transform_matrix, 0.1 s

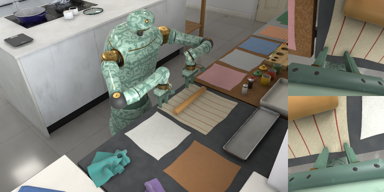R 457 -133 793, 0 0 -100, 1 -100 0, 44. L 457 133 793, 0 0 -100, 1 -100 0, 45. Base. Camera 1233 -1026 1734, -58 55 -60, 72 69 -6
right matrix: 1.000 0.007 0.003 0.457 0.007 -1.000 -0.004 -0.133 0.003 0.004 -1.000 0.793; gripper: 0.044
left matrix: 1.000 0.009 0.001 0.457 0.009 -1.000 0.001 0.133 0.001 -0.001 -1.000 0.793; gripper: 0.045
base: 0.000 0.000 0.000

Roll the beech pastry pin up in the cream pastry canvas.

right matrix: 1.000 0.007 0.002 0.457 0.007 -1.000 -0.009 -0.133 0.002 0.009 -1.000 0.791
left matrix: 1.000 0.009 -0.001 0.457 0.009 -1.000 0.002 0.133 -0.001 -0.002 -1.000 0.791
